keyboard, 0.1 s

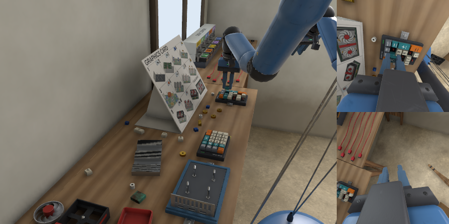R 599 373 1318, -10 82 56, 98 0 18, 28. L 265 494 1192, 0 100 -1, 95 0 -31, 17. Base. Camera 564, 0 47 88, 100 0 0

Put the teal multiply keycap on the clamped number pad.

L> d1 f3 w1 e1 x5
